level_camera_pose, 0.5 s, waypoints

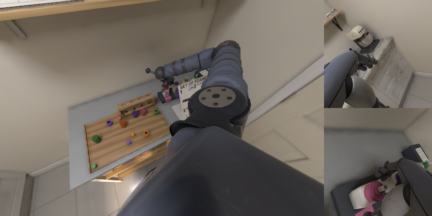R 30 576 599, 0 100 0, 46 0 89, 72, tips 15 3 124, 24 90 125, 6 90 126, -10 40 65, -21 39 60. L -553 317 -188, -33 94 10, 90 34 -26, 96, tips 15 12 123, 21 -106 124, 4 -106 125, -13 -107 122, -28 -104 102. Base. Head -54 55. Camera 703, 0 82 57, 100 0 0
R507644400500600500546500589072t500500500i500500500m500500500r500500500l500500500 L362579203467594510590534474096t500500500i500500500m500500500r500500500l500500500 B500500500 E500500

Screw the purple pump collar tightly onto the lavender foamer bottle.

R500623395500600500536500593072t500501500m500500499r500501500
